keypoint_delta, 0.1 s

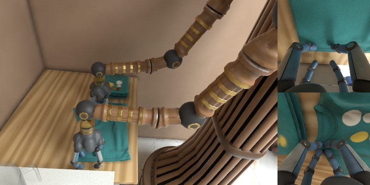R -149 807 854, 0 99 17, -73 12 -68, 18, tips 0 -19 179, 19 -1 178, 0 18 178, -20 0 179. L -139 798 448, 2 99 -17, 62 12 77, 72, tips 0 46 179, 45 0 179, 0 -45 179, -46 0 179. Camera 827, 7 63 77, 99 -12 0

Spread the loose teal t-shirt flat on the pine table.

R500503500492501492509498508t500508496i492501495m500492495r510500494 L500500500502501504497500497t500500500i500500500m500500500r500500500
